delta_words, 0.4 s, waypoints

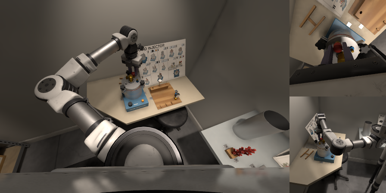R -73 425 484, 0 100 0, 91 0 -42, 28. Base. Head -1 55. Camera 625, 0 82 57, 100 0 0

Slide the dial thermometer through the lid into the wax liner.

R up 12 tipaway 0 open 8 B500500500 E500500
